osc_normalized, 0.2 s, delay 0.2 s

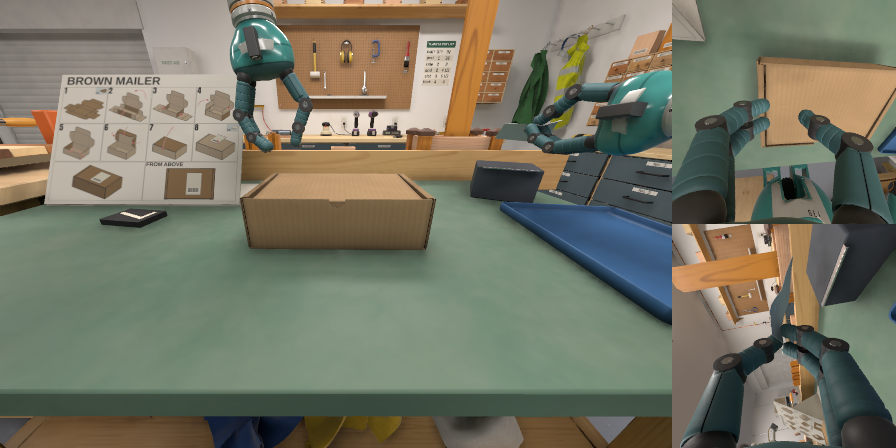R 605 -343 1009, 98 17 -11, -12 8 -99, 0, tips 0 -9 145, 12 4 146, -12 5 146. L 584 91 989, -6 -14 -99, 0 -99 14, 31, tips 0 25 146, 12 -24 147, -12 -24 147. Base. Head 0 24. Camera 196 0 1012, 91 0 -41, 0 -100 0

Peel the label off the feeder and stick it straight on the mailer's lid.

[-0.104, 0.265, -0.006, -0.004, 0.001, 0.109, 1.00, 0.000, 0.000, 0.000, 0.000, 0.000, 0.000, 0.000, 0.000, 0.000, 0.000, 0.000, 0.000, 0.000, 0.000, 0.000, 0.49, 0.000, 0.000, 0.000, 0.000, 0.000, 0.000, 0.000, 0.000, 0.000, 0.000, 0.000, 0.000, 0.000, 0.000]
